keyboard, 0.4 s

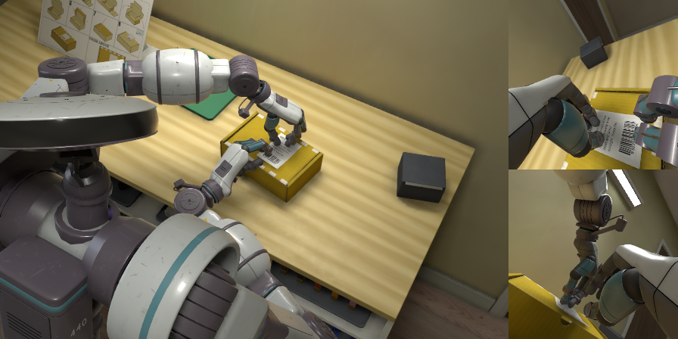R 50 1259 1055, 68 49 55, 32 -87 38, 16, tips 21 40 153, 30 76 155, 6 76 155. L 118 1292 1146, 1 100 -1, -100 1 -2, 12, tips 26 -42 152, 29 -72 153, 6 -76 153. Base. Camera 2206, 2 78 63, 100 -3 0

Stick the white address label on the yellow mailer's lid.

R> d1 s1 x1 L> r2 s1 z5 thumb 0 5 0 index 0 -4 0 middle 0 -1 0
